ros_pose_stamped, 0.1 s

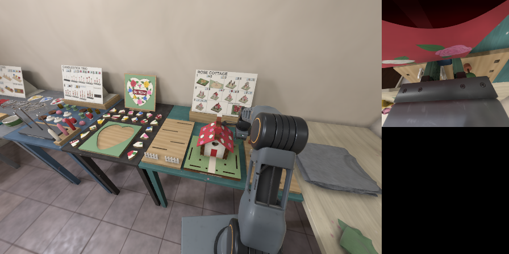R 532 -137 70, 0 0 -100, 97 -26 0, 27. Base. Camera 24 163 630, 75 -3 -66, -4 -100 0
pose: {position: {x: 0.5320, y: -0.1368, z: 0.0698}, orientation: {x: 0.793, y: 0.609, z: 0.001, w: 0.000}}
gripper: {position: 0.0273}
base: {forward: 0.0000, left: 0.0000, turn_left: 0.000}

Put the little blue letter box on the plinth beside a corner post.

pose: {position: {x: 0.5316, y: -0.1363, z: 0.0692}, orientation: {x: 0.793, y: 0.609, z: 0.001, w: 0.000}}
gripper: {position: 0.0175}
base: {forward: -0.0003, left: 0.0000, turn_left: 0.000}
